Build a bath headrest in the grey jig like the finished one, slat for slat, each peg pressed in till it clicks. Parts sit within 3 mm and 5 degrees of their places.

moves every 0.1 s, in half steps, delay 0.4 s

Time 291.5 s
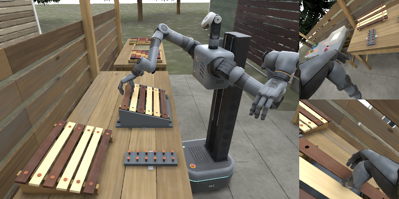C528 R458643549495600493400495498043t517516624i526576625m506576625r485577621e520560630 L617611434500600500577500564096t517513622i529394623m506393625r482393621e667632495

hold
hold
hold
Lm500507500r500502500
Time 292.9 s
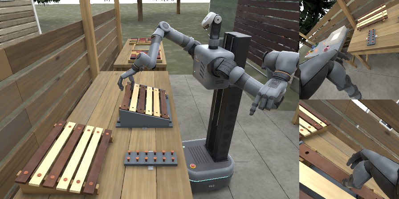C528 R458638549496600493400495498043t517517624i526577625m506576625r485577621e520558631 L617611434500600500577500564071t517513622i529395624m506456579r487460572e667632495

R500466500e500466500 L500466500e500466500
R500456502e500458502 L500456502e500458498
R500448502e502456502 L500450502e499454496
R500452500e500458502 L500452500e500456498
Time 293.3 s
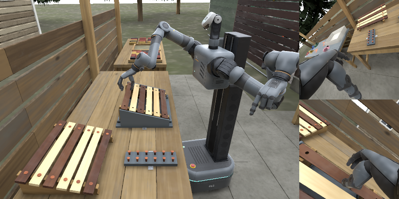C528 R458636548496600493400495498043t517517624i526577625m506576625r485577621e521556631 L617610434500600500577500564071t517513622i529395624m506457575r487460567e667630495

R500456500e500458500 L500456500e500456500
R500460500e500458500 L500458500e500458500
R500460500e500460500 L500460500e500460500
R500460500e500460500 L500460500e500460500
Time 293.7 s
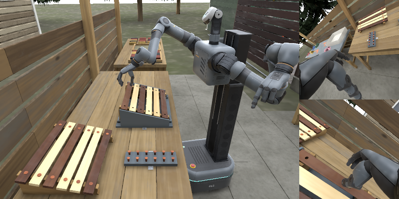C528 R458626549495600493400495498043t517517624i526577625m506576625r485577621e521547632 L617600434500600500577500564071t517513622i529395624m506457575r487460567e667620494

R500458500e500458500 L500458500e500460500
R502460500e500458500 L500460500e500460500
R502460500e500458500 L500458500e500458500
R500460500e500460500 L500460500e500460502
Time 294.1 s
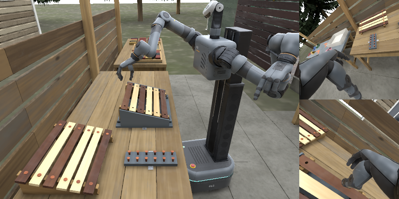C528 R458617549496600493400495498043t517517624i526577625m506576625r485577621e521538632 L617590434500600500577500564071t517513622i529395624m506457575r487460567e667611494

R500464500e498462498 L500464500e501462504
R500476502e498468498 L500476502e499472508
R500492502 L500490502
hold
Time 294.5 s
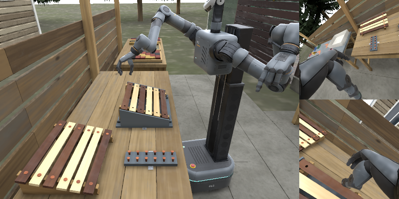C528 R458608548495600493400495498043t517517624i526577625m506576625r485577621e521529631 L617581434500600500577500564071t517513622i529395624m506457575r487460567e667602494

hold
hold
hold
R502498512500496500500 L486506500t500497501i499508502e509492507
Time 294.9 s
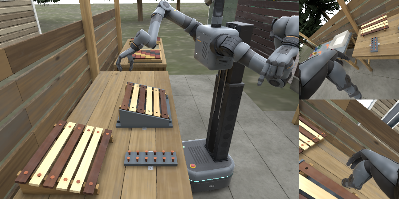C528 R458604549496600493400495498043t517517624i526577625m506576625r485577621e521525631 L617577434500600500577500564071t517513622i529395624m506457575r487460567e667598495

R505498524500488500500 L468518500t500492502i499513502e507494507
R508498543500478502500 L444532501t500488501i499515498
R512500561502470502500 L421542500t500490501i499511495
R513500567502466500500 L409548500t500490498i499510489
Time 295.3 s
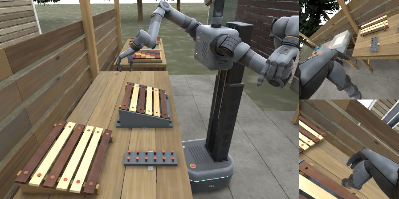C528 R458604549496600493400495498043t517517624i526577625m506576625r485577621e521524632 L617577434500600500577500564071t517513622i529395624m506457575r487460567e667598495

R515500571502466500500e521494582 L405552500t500489491i499512486
R515500571502464500500e526494579 L407552500498502500500t500488486i499511489
R517500568502464500500e530498575 L409552500t500489486i499510495
R517500570502464500500 L407552498t500490492i499510499
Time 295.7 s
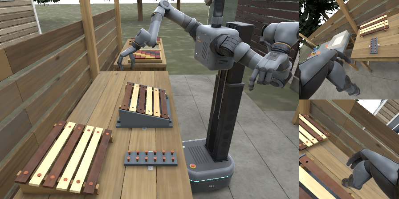C528 R460604559496600493402494480043t517517624i526577625m506576625r485577621e523523647 L603585434500600501577500564049t517501624i527414621m506457575r487460567e666599494

R515500569502466500500e532510573 L407550498t500489497i500505500
R513500569502466500500e533516570 L405552498500502502500t500490499i500505500
R513500571502464500500e536512562 L405552500t500497499i500502499
R513500571502464500500e538518560 L405552498t500495498i499509497m500500497r500500498
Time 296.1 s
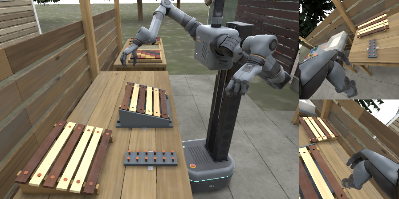C528 R464604575497600494411495454043t517517624i526577625m506576625r485577621e529523665 L582597434501600500577499563027t517485610i526428609m506457575r487460567e661600489

R515498569504464499500e535524556 L407552498t500501500i500502500m500500499r500500501
R515500571504464499500e534524548 L407554498t500498500r500500501
R515500569504464501500e534522542 L407552498i500500501r500500501
R515500569504464501500e531524538 L407552496t501491497i500507496m500500498r500500498
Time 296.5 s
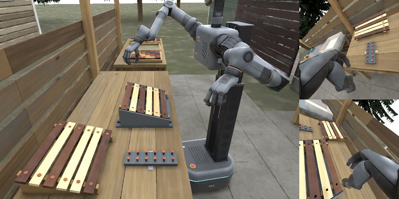C528 R467604590498600495426495432043t517517624i526577625m506576625r485577621e537526679 L562608433500600501578499562014t517476608i526434608m506457575r487460566e654599480

R515500571504464499500e526522533 L407552496498502502500t500499500i500499500m500500501r500500499
R515500571504464499500 L405552498t499500501r500500501
R515500571504462499500 L405552498t499503502r500500501
R513500571502462500500 L407552496i500498501
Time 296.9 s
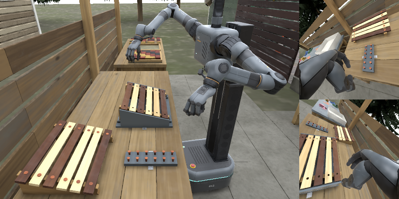C528 R471604605499600497447497415043t517517624i526577625m506576625r485577621e545532689 L541620433500600501578499562010t517474607i525437608m506457574r487460567e642598471

R513500569502464500500 L407550496
R515500569504464499500 L405552496
R514500565504466499500 L405552498
R510500549504474498500 L405552498498502502500
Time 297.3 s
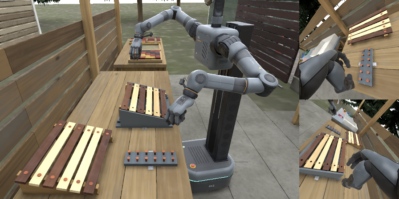C528 R474604621499600498472498404043t517517624i526577625m506576625r485577621e551536695 L521632433500600500579500562010t517472608i526436608m506457575r487460567e626598465

R506500533504484498500 L405552498
R502500514502492500500 L405552496
L407554496
R500500500 L417560499
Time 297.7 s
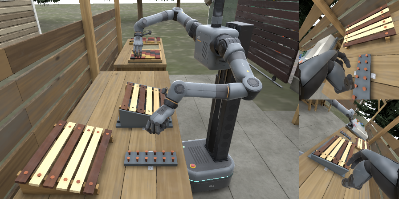C528 R478604635499600499497499400043t517517624i526577625m506576625r485577621e553538697 L501643433500600500579500561010t517473608i526435609m506457575r487460567e607603464

L433562499
L460556499
L486540500
L498522500
